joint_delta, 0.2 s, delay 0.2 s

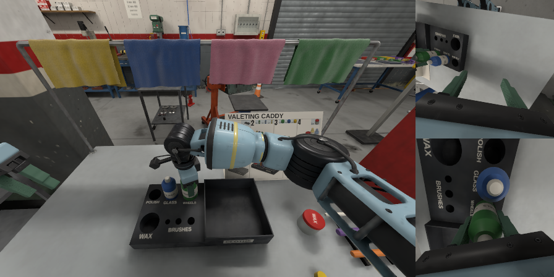R joints 109 4 -88 82 -97 91 -32, 484 49 900, 0 -1 -100, 94 34 -1, 54. L joints 112 83 -74 107 112 -92 26, 417 410 1022, 1 -36 -93, 0 93 -36, 75. Torso joints 416. Base. Camera 195 -5 1336, 79 -4 -62, -5 -100 0

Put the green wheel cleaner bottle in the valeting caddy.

R492499493494492491496494 L500499500499500500499500 B500500500
